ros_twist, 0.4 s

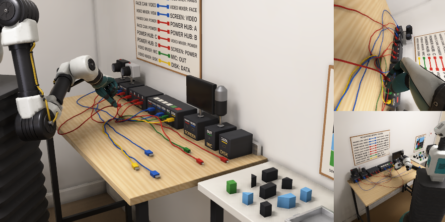R 371 -324 108, 18 -53 -83, 94 34 -1, 0, tips 15 36 124, 16 58 126, 6 45 63, -10 43 56, -22 42 51. Base. Camera -1139 -951 600, 92 25 -31, 26 -97 -3

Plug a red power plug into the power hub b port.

twist: {linear: {x: 0.257, y: 0.066, z: -0.016}, angular: {x: 0.01, y: 0.00, z: 0.73}}
gripper: {position: 0.000}
thumb: {thumb_x: 0.000, thumb_y: 0.000, thumb_z: 0.000}
index: {index_x: 0.000, index_y: 0.000, index_z: 0.000}
middle: {middle_x: 0.000, middle_y: 0.000, middle_z: 0.000}
ring: {ring_x: 0.000, ring_y: 0.000, ring_z: 0.000}
little: {little_x: 0.000, little_y: 0.000, little_z: 0.000}
cmd_vel: {linear: {x: 0.000, y: 0.000}, angular: {z: 0.000}}
